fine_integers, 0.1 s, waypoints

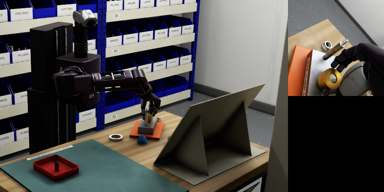R 474 -179 74, 0 0 -100, 23 97 0, 40, tips 13 13 105, 20 66 105, 5 66 105, -8 33 55, -18 33 50. Base. Camera 1176 -1876 759, -37 87 -31, 91 40 4
47442,-17871,7370,-3713,-31191,14,4049,1264,1285,10463,2013,6569,10546,495,6620,10511,-819,3342,5531,-1820,3272,4957,0,0,0

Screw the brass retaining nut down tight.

47354,-17825,7313,-2660,-31344,26,4082,1250,1297,10463,2013,6563,10548,495,6626,10507,-821,3351,5491,-1797,3255,4884,21,-47,1
